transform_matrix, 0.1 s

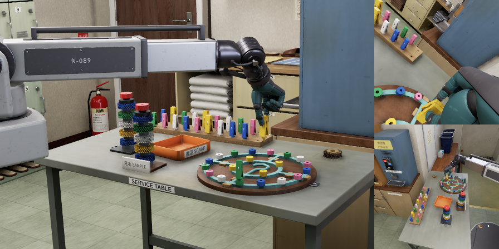R 731 -216 139, -1 -1 -100, 96 29 -2, 0, tips 16 35 121, 16 64 122, 7 33 70, -8 29 64, -17 31 56. Base. Camera -477 -1365 542, 61 75 -24, 77 -63 -3
matrix: -0.295 0.955 -0.012 0.731 0.955 0.295 -0.013 -0.216 -0.009 -0.015 -1.000 0.139; gripper: 0.000; thumb: 0.016 0.035 0.121; index: 0.016 0.064 0.122; middle: 0.007 0.033 0.070; ring: -0.008 0.029 0.064; little: -0.017 0.031 0.056
base: 0.000 0.000 0.000

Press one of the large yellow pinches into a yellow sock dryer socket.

matrix: -0.295 0.955 -0.021 0.693 0.956 0.294 -0.020 -0.251 -0.013 -0.026 -1.000 0.136; thumb: 0.018 0.047 0.117; index: 0.017 0.053 0.119; ring: -0.008 0.029 0.063; little: -0.017 0.031 0.057
